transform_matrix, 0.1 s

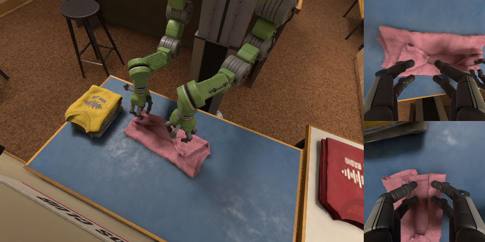R 464 -190 871, 15 -2 -99, -98 9 -15, 28, tips 18 -22 147, 18 22 147, -18 22 146, -18 -22 147. L 525 36 954, -1 -10 -99, -10 -99 10, 39, tips 19 28 147, 18 -28 146, -18 -28 147, -18 27 147. Base. Camera 861 155 1615, -50 -17 -85, -41 91 6
right matrix: -0.093 -0.984 0.150 0.464 -0.996 0.092 -0.015 -0.190 0.001 -0.151 -0.989 0.871; gripper: 0.028; thumb: 0.018 -0.022 0.147; index: 0.018 0.022 0.147; middle: -0.018 0.022 0.146; ring: -0.018 -0.022 0.147
left matrix: 0.995 -0.102 -0.008 0.525 -0.102 -0.989 -0.103 0.036 0.003 0.103 -0.995 0.954; gripper: 0.039; thumb: 0.019 0.028 0.147; index: 0.018 -0.028 0.146; middle: -0.018 -0.028 0.147; ring: -0.018 0.027 0.147
base: 0.000 0.000 0.000

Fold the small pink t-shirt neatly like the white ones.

right matrix: -0.171 -0.976 0.135 0.461 -0.985 0.169 -0.025 -0.197 0.001 -0.137 -0.991 0.894; gripper: 0.031; thumb: 0.018 -0.024 0.147; index: 0.018 0.024 0.147; middle: -0.018 0.024 0.147; ring: -0.018 -0.024 0.147
left matrix: 0.995 -0.102 -0.008 0.525 -0.102 -0.989 -0.103 0.037 0.003 0.103 -0.995 0.955; thumb: 0.019 0.028 0.146; index: 0.018 -0.027 0.147
